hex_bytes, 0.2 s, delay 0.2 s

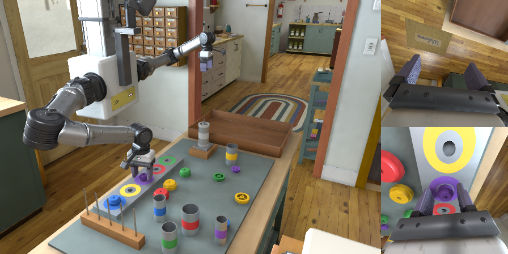R -186 631 976, 0 100 0, -97 0 26, 51. L 99 378 1756, 0 100 0, -36 0 -93, 94. Base. Camera 1513, 0 40 92, 100 0 0

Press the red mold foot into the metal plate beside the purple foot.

9076337858047FF931341800800800800800800000800800800
